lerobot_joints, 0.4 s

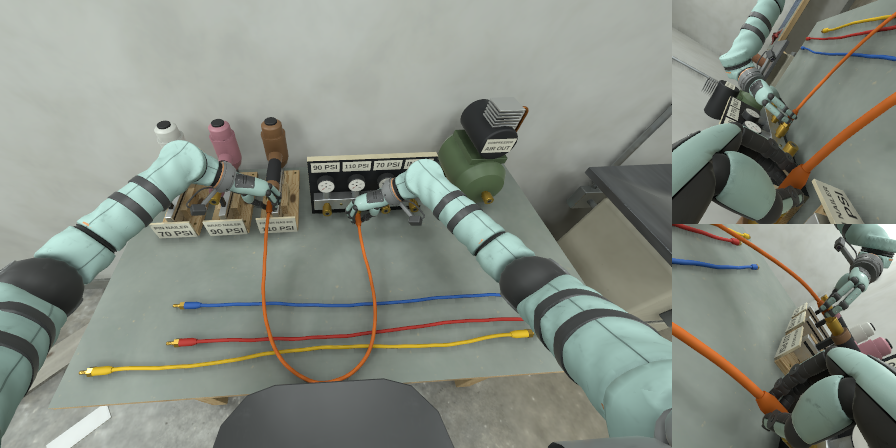R joints 46 24 -30 60 103 -75 -54, 559 -91 74, 16 17 -97, 6 98 18, 9, tips 12 30 103, 20 51 106, 6 52 105. L joints 50 39 -40 71 117 -73 -50, 557 135 138, 18 -16 -97, -4 98 -17, 9, tips 11 -31 103, 20 -52 106, 5 -53 106. Torso joints 338. Base. Head -3 49. Camera 97 -4 642, 62 -3 -78, -5 -100 0
{"right_j1.pos": 45.7, "right_j2.pos": 24.0, "right_j3.pos": -30.4, "right_j4.pos": 60.4, "right_j5.pos": 103.4, "right_j6.pos": -74.6, "right_j7.pos": -54.4, "right_grip.pos": 12, "right_thumb_x.pos": 12.5, "right_thumb_y.pos": 29.7, "right_thumb_z.pos": 103.4, "right_index_x.pos": 20.0, "right_index_y.pos": 51.1, "right_index_z.pos": 106.1, "right_middle_x.pos": 5.9, "right_middle_y.pos": 52.3, "right_middle_z.pos": 105.2, "left_j1.pos": 50.1, "left_j2.pos": 38.9, "left_j3.pos": -39.9, "left_j4.pos": 70.8, "left_j5.pos": 116.8, "left_j6.pos": -72.9, "left_j7.pos": -50.3, "left_grip.pos": 11, "left_thumb_x.pos": 11.2, "left_thumb_y.pos": -31.0, "left_thumb_z.pos": 103.0, "left_index_x.pos": 20.4, "left_index_y.pos": -52.1, "left_index_z.pos": 105.8, "left_middle_x.pos": 4.9, "left_middle_y.pos": -53.4, "left_middle_z.pos": 106.4, "t1.pos": 338.0, "forward.pos": 0.0, "left.pos": 0.0, "turn_left.pos": 0.0, "pan.pos": -3.1, "tilt.pos": 49.0}

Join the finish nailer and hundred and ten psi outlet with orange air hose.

{"right_j1.pos": 45.2, "right_j2.pos": 25.3, "right_j3.pos": -30.5, "right_j4.pos": 63.2, "right_j5.pos": 103.7, "right_j6.pos": -75.4, "right_j7.pos": -52.2, "right_grip.pos": 18, "right_thumb_x.pos": 12.6, "right_thumb_y.pos": 27.1, "right_thumb_z.pos": 103.6, "right_index_x.pos": 19.3, "right_index_y.pos": 54.5, "right_index_z.pos": 106.5, "right_middle_x.pos": 6.1, "right_middle_y.pos": 54.8, "right_middle_z.pos": 105.7, "left_j1.pos": 49.8, "left_j2.pos": 40.6, "left_j3.pos": -39.7, "left_j4.pos": 73.7, "left_j5.pos": 116.8, "left_j6.pos": -72.9, "left_j7.pos": -48.6, "left_grip.pos": 18, "left_thumb_x.pos": 10.9, "left_thumb_y.pos": -28.4, "left_thumb_z.pos": 103.2, "left_index_x.pos": 20.0, "left_index_y.pos": -55.2, "left_index_z.pos": 105.3, "left_middle_x.pos": 5.5, "left_middle_y.pos": -56.3, "left_middle_z.pos": 105.8, "t1.pos": 338.0, "forward.pos": -0.2, "left.pos": 0.0, "turn_left.pos": 0.0, "pan.pos": -2.9, "tilt.pos": 49.0}
